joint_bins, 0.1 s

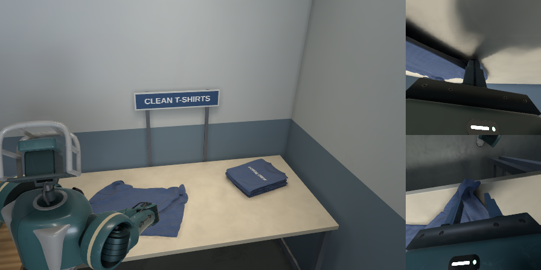R joints 66 -9 -113 93 -121 72 -111, 252 130 853, 7 8 -99, -69 72 1, 49. L joints 25 61 -51 69 104 -26 -48, 515 443 825, 59 -27 -76, 42 91 0, 2. Torso joints 503. Base. Camera -480 -777 2045, 80 38 -46, 44 -90 3

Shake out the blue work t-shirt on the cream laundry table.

130 130 132 132 129 131 137 113 128 128 128 128 128 128 128 0 128 128 128 128
